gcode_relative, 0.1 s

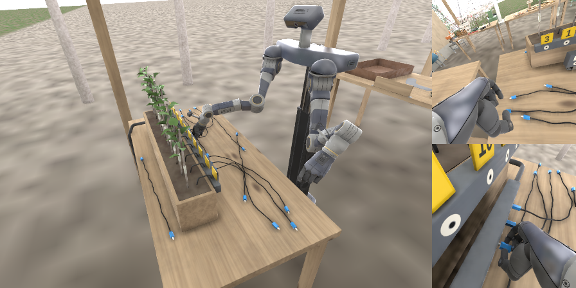R 651 -206 42, 38 27 -88, -2 -95 -30, 0, tips 17 38 105, 18 60 108, 7 45 63, -10 43 56, -22 41 51. L 422 543 220, 11 -28 -95, -94 -34 0, 16, tips 17 -25 107, 17 -68 107, 7 -44 74, -10 -40 66, -21 -39 59. Base. Camera 989 1063 854, -30 -78 -55, -92 39 -5

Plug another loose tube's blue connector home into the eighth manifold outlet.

T1 G91 G1 X-3.1 Y-0.7 Z-1.7
T1 M100 (thumb) -3.8 -11.3 13.0
T1 M100 (index) -4.2 13.3 14.2
T2 G91 G1 X0.4 Y-0.1 Z-0.1 A0.0 B0.0 C0.0 S15.8
